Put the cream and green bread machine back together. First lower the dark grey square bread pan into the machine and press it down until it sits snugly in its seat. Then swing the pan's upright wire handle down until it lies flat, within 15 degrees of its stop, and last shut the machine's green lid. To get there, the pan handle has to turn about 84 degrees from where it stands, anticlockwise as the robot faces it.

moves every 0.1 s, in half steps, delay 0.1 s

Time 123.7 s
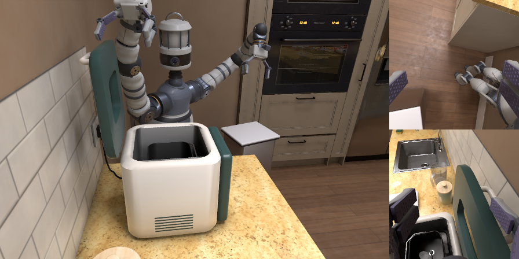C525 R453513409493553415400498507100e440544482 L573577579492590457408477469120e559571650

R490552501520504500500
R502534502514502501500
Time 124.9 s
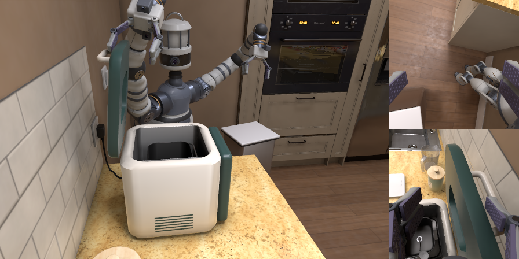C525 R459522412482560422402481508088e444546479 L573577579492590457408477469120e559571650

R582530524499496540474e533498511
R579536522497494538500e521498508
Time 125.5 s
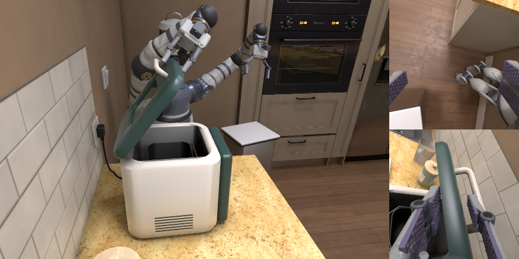C525 R485533419462544419420440505038e453546481 L573577579492590457408477469120e559571650

R553564514499490536500e514506497
R549566516499490536500e520506498
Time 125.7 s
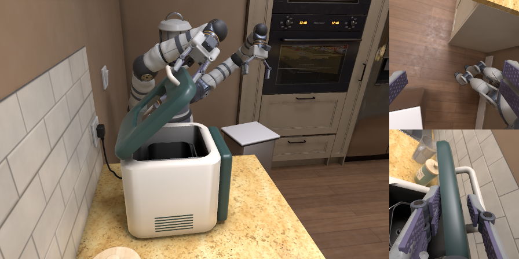C525 R490538420460539417427432503039e454547480 L573577579492590457408477469120e559571650

R547570514499490538500e520508498
R541574511501492538500e524512496
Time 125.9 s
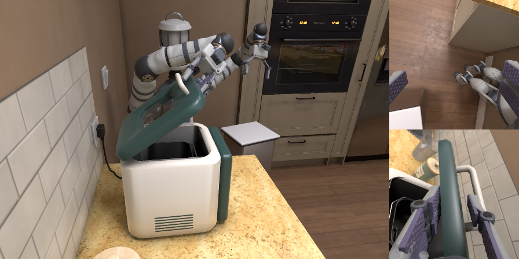C525 R496546422457532415439421501038e456547480 L573577579492590457408477469120e559571650

R535576511501492538500e522510498
R529576510501492536500e524506504
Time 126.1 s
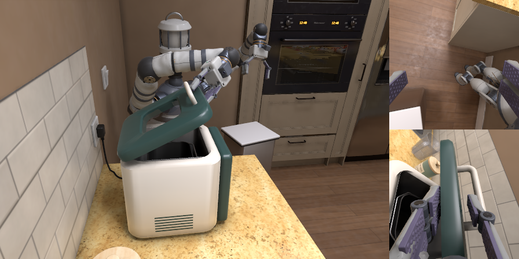C525 R500554423456526414450413500038e458548480 L573577579492590457408477469120e559570650

R525570510502492532500e525498516
R521570510502494530500e530496522
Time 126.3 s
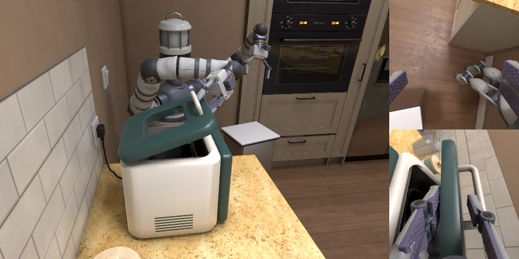C525 R503561424455520413462408498038e461549480 L573577579492590457408477469120e559570650

R517562507502496526500e530496524
R510540505501498516500e523496520
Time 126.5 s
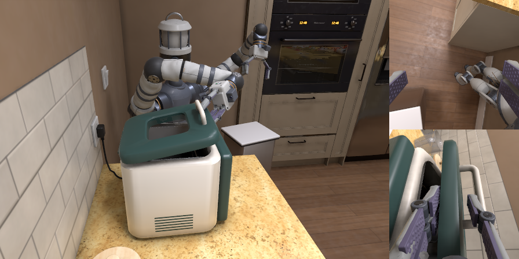C525 R505568425455516412472404497038e464549482 L573577579492590457408477469120e559571650

Re509498509
R502500502502500500500
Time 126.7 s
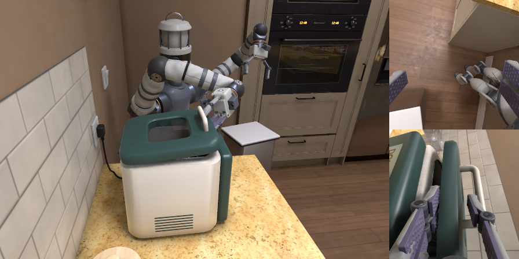C525 R506572425455513412477403497038e466549484 L573577579492590457408477469120e559571650

R500498502
hold
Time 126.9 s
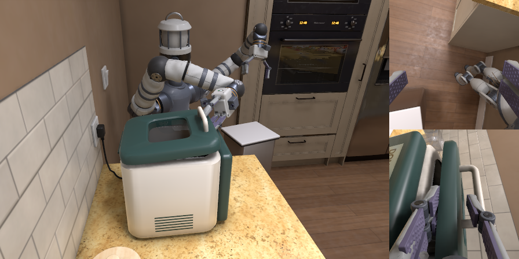C525 R506572425455514412476403497038e467548484 L573577579492590457408477469120e559570650

R509500509
R524500524e524496526
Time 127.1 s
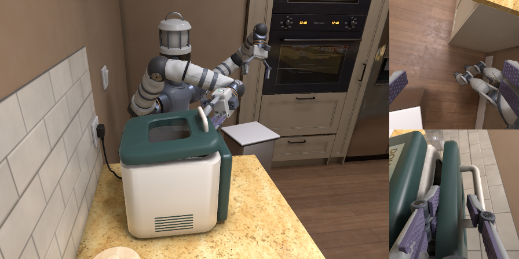C525 R506572425455514412476403496038e467548484 L573577579492590457408477469120e559571650

R537500537e539494543
R543500543e544494552
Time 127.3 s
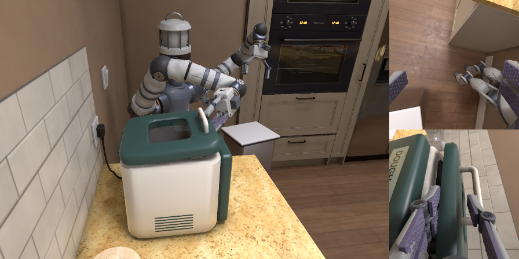C525 R509572428455515412476403496039e469548486 L573577578492590457408477469120e559571650

R548492548500500500515e548496560
R558480559e558500575
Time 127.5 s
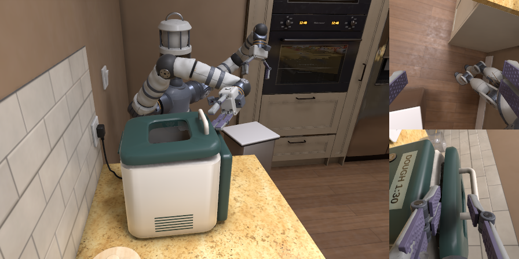C525 R513572432455514412476403497039e473548491 L573577579492590457408477469120e559571650

R567468565500500500540e558508581
R569458568500498500540e555516568
